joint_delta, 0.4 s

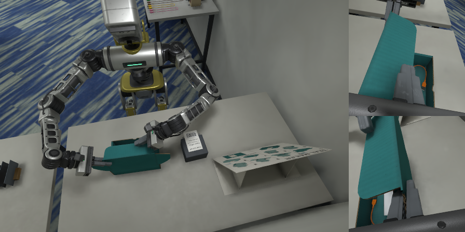R joints 79 39 -70 61 128 -79 -72, 566 -149 194, 0 82 -58, 100 -1 -1, 2. L joints 75 29 -61 83 109 -66 -45, 511 -15 233, 2 -82 -57, -100 1 -4, 0. Torso joints 418. Base. Camera 863 99 979, -53 7 -84, 14 99 0

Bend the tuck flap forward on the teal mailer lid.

R499499501496503497499498 L556532529446530391480515 B500500500
